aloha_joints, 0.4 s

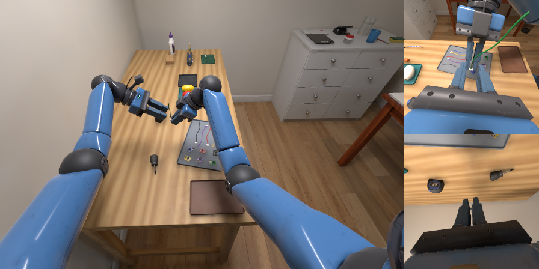R joints -7 47 75 33 -98 -61, 713 -16 184, 25 57 -78, -96 22 -15, 11. L joints -1 64 38 58 -102 86, 717 25 226, -11 -83 -55, -96 22 -15, 28. Torso joints 580. Camera 110 -15 707, 69 -13 -72, -18 -98 0
[-0.009, 1.118, 0.666, 1.014, -1.785, 1.504, 0.29, -0.125, 0.822, 1.301, 0.574, -1.706, -1.073, 0.11, 0.580]

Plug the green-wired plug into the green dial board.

[-0.031, 1.087, 0.686, 1.009, -1.755, 1.512, 0.19, -0.125, 0.822, 1.300, 0.574, -1.705, -1.074, 0.08, 0.580]
